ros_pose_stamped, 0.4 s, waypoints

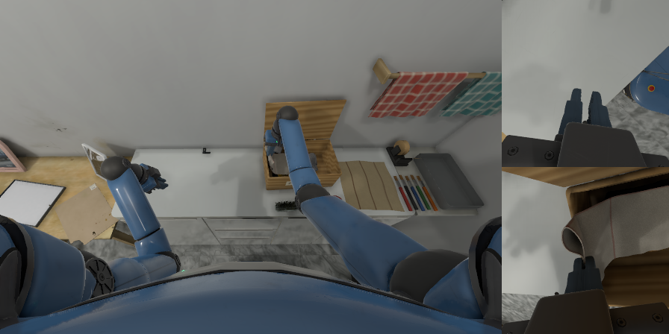R 625 -86 170, -1 20 -98, 6 -98 -20, 3. L 451 358 189, 26 -18 -95, -82 -56 -12, 13. Base. Head 0 58. Camera 99 0 882, 53 0 -85, 0 -100 0
right_pose: {position: {x: 0.6251, y: -0.0862, z: 0.1699}, orientation: {x: -0.994, y: -0.030, z: 0.003, w: 0.103}}
right_gripper: {position: 0.0027}
left_pose: {position: {x: 0.4514, y: 0.3579, z: 0.1889}, orientation: {x: 0.868, y: -0.471, z: 0.157, w: 0.016}}
left_gripper: {position: 0.0129}
base: {forward: 0.0000, left: 0.0000, turn_left: 0.000}
head: {pan: 0.002, tilt: 1.011}

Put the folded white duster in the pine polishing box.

right_pose: {position: {x: 0.6397, y: -0.1881, z: 0.1166}, orientation: {x: -0.982, y: -0.033, z: -0.022, w: 0.184}}
right_gripper: {position: 0.0000}
left_pose: {position: {x: 0.4514, y: 0.3579, z: 0.1888}, orientation: {x: 0.868, y: -0.472, z: 0.156, w: 0.016}}
base: {forward: 0.0000, left: -0.0001, turn_left: 0.000}
